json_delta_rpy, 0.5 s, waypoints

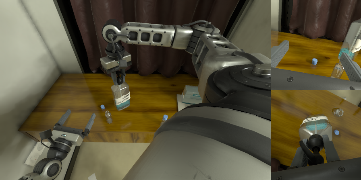R 415 -306 1000, -1 0 -100, 20 98 0, 30. L 468 -106 894, 53 -85 0, -85 -53 0, 110. Base. Head -48 45. Camera 95 -61 1337, 47 -52 -71, -74 -67 0

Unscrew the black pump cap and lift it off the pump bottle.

{"right": {"position": {"x": 67.5, "y": 91.4, "z": 30.9}, "rotation": {"roll": -0.3, "pitch": -0.3, "yaw": -28.8}, "grip": 0.18}, "left": {"position": {"x": -0.2, "y": 0.1, "z": 0.1}}, "base": {"forward": -0.3, "left": 0.0, "turn_left": 0.0}}
